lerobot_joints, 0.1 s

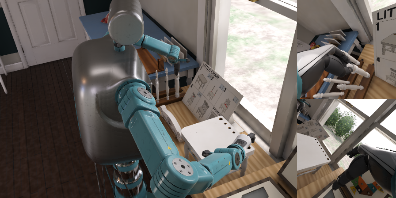R joints 58 91 -86 123 47 -2 25, 416 -300 363, 34 25 -91, 73 54 42, 96, tips 15 -12 123, 21 106 124, 4 106 125. L joints 48 67 -72 82 35 -66 104, 447 558 213, 0 0 -100, -34 -94 1, 6, tips 16 -36 124, 24 -60 126, 6 -54 124. Torso joints 380. Base. Camera -70 -994 1216, 16 79 -59, 97 -25 -7
{"right_j1.pos": 58.3, "right_j2.pos": 90.6, "right_j3.pos": -85.6, "right_j4.pos": 123.3, "right_j5.pos": 47.2, "right_j6.pos": -1.9, "right_j7.pos": 24.7, "right_grip.pos": 100, "right_thumb_x.pos": 15.0, "right_thumb_y.pos": -12.0, "right_thumb_z.pos": 123.1, "right_index_x.pos": 21.2, "right_index_y.pos": 105.6, "right_index_z.pos": 124.2, "right_middle_x.pos": 4.1, "right_middle_y.pos": 106.3, "right_middle_z.pos": 125.3, "left_j1.pos": 48.1, "left_j2.pos": 66.6, "left_j3.pos": -71.9, "left_j4.pos": 82.0, "left_j5.pos": 34.8, "left_j6.pos": -66.4, "left_j7.pos": 103.8, "left_grip.pos": 6, "left_thumb_x.pos": 15.7, "left_thumb_y.pos": -36.3, "left_thumb_z.pos": 123.8, "left_index_x.pos": 24.1, "left_index_y.pos": -59.7, "left_index_z.pos": 125.5, "left_middle_x.pos": 6.2, "left_middle_y.pos": -54.5, "left_middle_z.pos": 124.3, "t1.pos": 379.8, "forward.pos": 0.0, "left.pos": 0.0, "turn_left.pos": 0.0}

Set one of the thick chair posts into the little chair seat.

{"right_j1.pos": 58.2, "right_j2.pos": 90.6, "right_j3.pos": -85.6, "right_j4.pos": 123.3, "right_j5.pos": 47.2, "right_j6.pos": -1.8, "right_j7.pos": 24.7, "right_grip.pos": 100, "right_thumb_x.pos": 15.0, "right_thumb_y.pos": -12.0, "right_thumb_z.pos": 123.1, "right_index_x.pos": 21.2, "right_index_y.pos": 105.6, "right_index_z.pos": 124.3, "right_middle_x.pos": 4.0, "right_middle_y.pos": 106.3, "right_middle_z.pos": 125.3, "left_j1.pos": 48.4, "left_j2.pos": 67.2, "left_j3.pos": -71.7, "left_j4.pos": 82.9, "left_j5.pos": 35.1, "left_j6.pos": -67.1, "left_j7.pos": 103.5, "left_grip.pos": 0, "left_thumb_x.pos": 17.1, "left_thumb_y.pos": -52.5, "left_thumb_z.pos": 117.3, "left_index_x.pos": 21.8, "left_index_y.pos": -48.6, "left_index_z.pos": 121.7, "left_middle_x.pos": 5.9, "left_middle_y.pos": -47.6, "left_middle_z.pos": 120.9, "t1.pos": 379.8, "forward.pos": -0.1, "left.pos": 0.1, "turn_left.pos": 0.0}
